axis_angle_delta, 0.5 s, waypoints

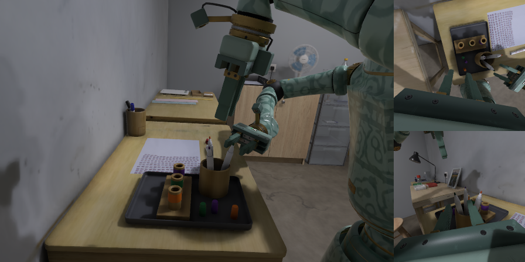R 501 123 117, 34 94 0, 93 -33 18, 36. L 511 309 257, 20 -3 -98, -16 -99 0, 28. Base. Camera 454 729 358, 23 -92 -32, -96 -27 6

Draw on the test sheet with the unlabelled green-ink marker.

right position: 0.8 2.8 -1.5; rotation: -0.81 -0.58 0.06 0.6
left position: 0.0 0.0 0.0
base: 0.0 0.0 0.0
